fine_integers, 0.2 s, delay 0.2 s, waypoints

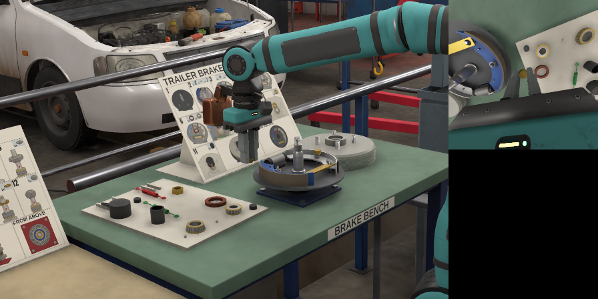R 518 23 927, 0 1 -100, 31 95 1, 16. Camera -313 1446 1466, 51 -81 -30, -85 -52 -5
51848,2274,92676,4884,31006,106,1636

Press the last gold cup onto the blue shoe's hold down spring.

48396,-2867,92467,3942,31165,-29,0
